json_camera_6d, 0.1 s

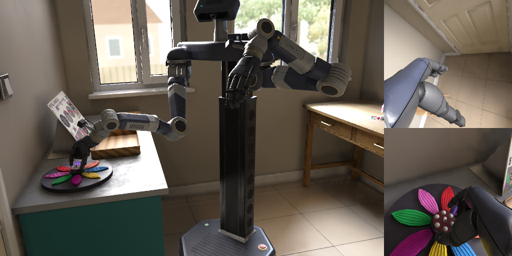R -472 150 1286, -24 97 -7, -79 -15 60, 39, tips 15 10 125, 14 83 125, 6 43 72, -10 40 63, -22 40 55. L 149 -88 999, 3 96 28, 61 -25 75, 96, tips 15 12 123, 21 -106 124, 4 -106 125, -13 -107 122, -28 -104 102. Base. Camera 547, -4 -96 -28
{"right": {"position": [-0.472, 0.150, 1.286], "rotation": [-0.569, -0.195, -0.799, -0.788, -0.149, 0.597], "gripper": 0.039, "thumb": [0.015, 0.010, 0.125], "index": [0.014, 0.083, 0.125], "middle": [0.006, 0.043, 0.072], "ring": [-0.010, 0.040, 0.063], "little": [-0.022, 0.040, 0.055]}, "left": {"position": [0.149, -0.088, 0.999], "rotation": [-0.791, -0.147, 0.594, 0.611, -0.245, 0.752], "gripper": 0.096, "thumb": [0.015, 0.012, 0.123], "index": [0.021, -0.106, 0.124], "middle": [0.004, -0.106, 0.125], "ring": [-0.013, -0.107, 0.122], "little": [-0.028, -0.104, 0.102]}, "base": [0.000, 0.000, 0.000]}

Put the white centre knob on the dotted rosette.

{"right": {"position": [-0.472, 0.125, 1.285], "rotation": [-0.585, -0.185, -0.790, -0.777, -0.152, 0.611], "gripper": 0.039, "thumb": [0.015, 0.010, 0.125], "index": [0.014, 0.084, 0.125], "middle": [0.007, 0.043, 0.073], "ring": [-0.010, 0.040, 0.065], "little": [-0.022, 0.040, 0.057]}, "left": {"position": [0.149, -0.088, 0.999], "rotation": [-0.791, -0.148, 0.594, 0.611, -0.245, 0.752], "gripper": 0.096, "thumb": [0.015, 0.012, 0.123], "index": [0.021, -0.106, 0.124], "middle": [0.004, -0.106, 0.125], "ring": [-0.013, -0.107, 0.122], "little": [-0.028, -0.104, 0.102]}, "base": [0.000, 0.000, 0.000]}
